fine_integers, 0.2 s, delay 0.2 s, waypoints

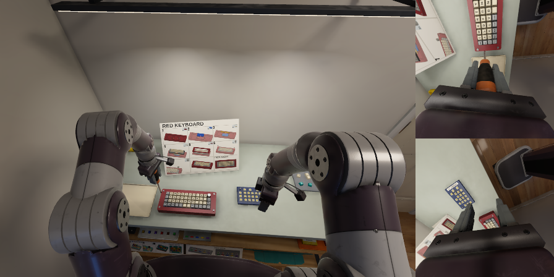R 357 -182 1111, -1 0 -100, -94 33 1, 50. L 461 261 1066, 0 0 -100, -96 27 -1, 30. Base. Head 4 45. Camera 24 5 1769, 70 4 -71, 6 -100 0
35724,-18246,111118,18157,-25570,-85,5038,46092,26052,106553,-18921,25053,-83,3032,0,0,0,615,7934

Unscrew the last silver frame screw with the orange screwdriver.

35723,-18226,111121,18202,-25609,-178,5038,44672,26026,106357,-6501,30709,-36,0,22,30,1,615,7934
